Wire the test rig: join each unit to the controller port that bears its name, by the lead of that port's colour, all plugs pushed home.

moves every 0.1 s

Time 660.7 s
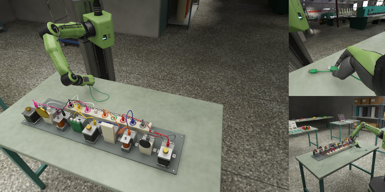C541 R403682498476580555592500540004t516532624i516559625m507545563r489543556e365593500

Rt502508498r500501500 B519500501
hold
hold
hold
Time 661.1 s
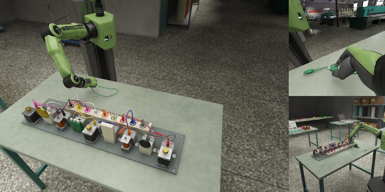C541 R406681495476580555592500540005t517532624i516559625m507545563r489543556e369593496

hold
hold
hold
hold
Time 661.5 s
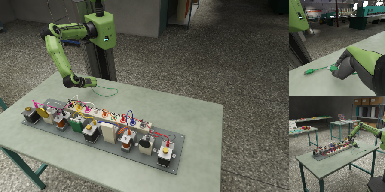C541 R406682495476580555592500540005t517532624i516559625m507545563r489544556e369593496

R502490488496503497500
R504480474492506494500
R504470463488508491500
R503465457485510489500
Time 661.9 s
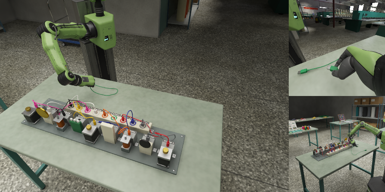C541 R407674485486587548594496533005t517532624i516559625m507545563r489544556e363591499

R504464453482512488500
R504466452480513488500t502511497i501490497
R504469451479514489500t501509498i500492498
R504473451478515490500t501510497
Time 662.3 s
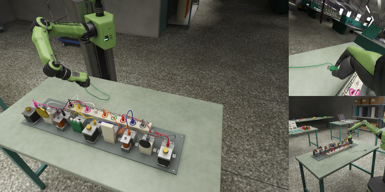C541 R410660463510597521598487517004t517533624i516559626m507545563r489544556e353588504

R505478451477515492500t501511496i502489496
R505484451476515494500t501512496i502486495
R505493453476515498500t501514495i503484494
R505502457478515501500t501516494i503483493
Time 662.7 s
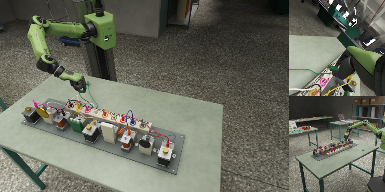C541 R412653440519597483598481501004t517533624i516559625m507545563r489544556e349587506

R506509462479513504500t501518493i503481492
R505513467480512507500t501518494e512497496
R504516472480511510500e516495494
R504517475481510511500
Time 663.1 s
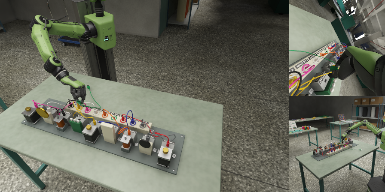C541 R413657424504588453598488487003t517533624i516558625m507545563r489544556e354585505

R503519479481509512500
R503517481482507513500
R502513486484506512500
R501509492487504509500t501515495i503485494
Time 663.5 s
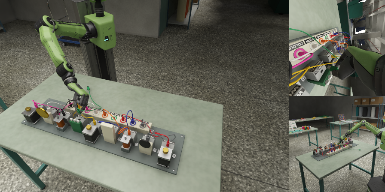C541 R413663416485574434598500478003t517533624i516558625m507545563r489544556e364585501

R500504497493502505500t500513496i502486495
R500501499498501502500t500507498i501492498
hold
hold
